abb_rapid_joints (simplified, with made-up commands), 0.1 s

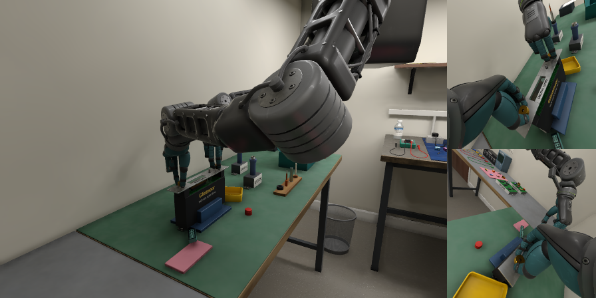R joints 38 35 -68 100 72 -56 -44, 405 -28 154, 0 -1 -100, -5 100 -1, 14, tips 15 31 124, 24 60 125, 6 60 124, -10 42 56. L joints 17 46 -44 107 51 -50 -12, 456 154 153, 0 0 -100, -62 79 0, 14, tips 15 -31 124, 24 -60 126, 6 -59 125, -10 -42 56. Torso joints 624. Base. Camera 125 817 432, 28 -93 -24, -96 -29 -1
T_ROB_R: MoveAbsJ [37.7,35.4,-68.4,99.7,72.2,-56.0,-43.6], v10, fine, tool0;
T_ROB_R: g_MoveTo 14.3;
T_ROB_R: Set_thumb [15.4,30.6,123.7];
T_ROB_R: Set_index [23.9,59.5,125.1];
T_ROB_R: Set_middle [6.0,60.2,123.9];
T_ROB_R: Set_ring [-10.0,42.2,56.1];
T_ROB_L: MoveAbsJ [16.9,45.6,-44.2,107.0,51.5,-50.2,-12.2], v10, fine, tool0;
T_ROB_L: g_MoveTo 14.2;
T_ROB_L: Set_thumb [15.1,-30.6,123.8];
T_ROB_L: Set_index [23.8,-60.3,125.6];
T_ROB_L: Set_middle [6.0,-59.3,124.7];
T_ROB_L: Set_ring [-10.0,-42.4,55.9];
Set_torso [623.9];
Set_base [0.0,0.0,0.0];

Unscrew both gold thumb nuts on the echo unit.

T_ROB_R: MoveAbsJ [43.1,29.3,-70.4,89.3,85.7,-69.1,-72.7], v500, fine, tool0;
T_ROB_R: g_MoveTo 0.0;
T_ROB_R: Set_thumb [17.0,49.4,117.7];
T_ROB_R: Set_index [22.0,49.6,121.6];
T_ROB_R: Set_middle [5.8,53.8,121.2];
T_ROB_R: Set_ring [-10.0,42.2,56.0];
T_ROB_L: MoveAbsJ [8.1,39.5,-38.0,112.3,24.9,-56.9,18.0], v400, fine, tool0;
T_ROB_L: g_MoveTo 0.0;
T_ROB_L: Set_thumb [18.2,-50.9,116.7];
T_ROB_L: Set_index [22.1,-49.0,121.6];
T_ROB_L: Set_middle [5.2,-50.9,120.3];
